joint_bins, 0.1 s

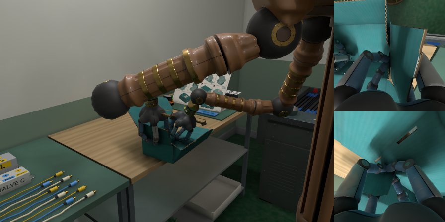R joints 63 29 -96 108 17 -78 -52, 668 -126 18, 46 10 -88, -8 99 7, 4, tips 0 -20 172, 11 -11 168, -1 4 174, -10 -5 178. L joints 39 68 -100 104 68 -81 26, 617 82 99, 0 -9 -100, -75 66 -6, 15, tips 0 21 174, 13 0 171, 0 -13 170, -17 4 172. Torso joints 463. Base. Camera -147 939 642, 59 -73 -33, -78 -62 -1

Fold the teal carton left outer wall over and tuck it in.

128 128 128 128 128 128 128 0 128 128 128 128 128 128 128 128 128 128 128 128 126 129 127 127 127 126 129 14 128 128 128 128 128 128 128 129 129 128 128 128 128 128 128 128
